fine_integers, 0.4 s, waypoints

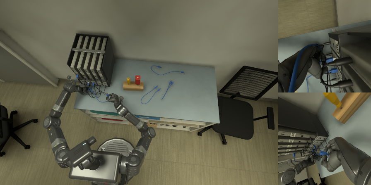R 549 57 161, 24 96 -11, 74 -26 -62, 1, tips 16 35 106, 19 56 108, 6 45 63, -10 43 56, -22 42 51. L 661 268 53, 48 -74 -48, 10 -50 86, 0, tips 17 -38 106, 20 -52 108, 6 -44 63, -10 -42 56, -22 -41 51. Base. Camera 154 -247 1354, 35 3 -93, 10 -100 1
54932,5734,16067,-16687,-5611,-8500,81,1553,3470,10583,1913,5632,10813,602,4472,6301,-1033,4304,5583,-2206,4165,5058,66052,26795,5258,20644,4076,4606,0,1657,-3777,10617,1990,-5216,10809,648,-4438,6284,-983,-4212,5597,-2198,-4123,5134,0,0,0

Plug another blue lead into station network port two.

54952,5743,16063,-16690,-5613,-8498,0,1603,3882,10381,1947,4940,10423,601,4425,6338,-1070,4254,5557,-2156,4143,5087,66659,27155,5947,20634,4064,4627,46,1872,-4963,9920,2112,-4046,10079,650,-4446,6285,-991,-4227,5564,-2130,-4048,5203,15,-20,-2
